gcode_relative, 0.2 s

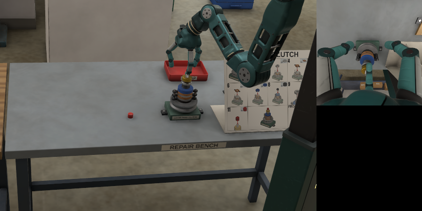R 444 -23 163, 0 0 -100, -91 -42 0, 79, tips 0 -51 152, 44 25 152, -36 21 152. Base. Camera -628 1405 1087, 54 -65 -53, -73 -68 9

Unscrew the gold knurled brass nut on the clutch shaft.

G91 G1 X2.8 Y16.5 Z-0.4 A0.0 B0.0 C0.0 S87.5
M100 (middle) -3.0 0.8 -0.2
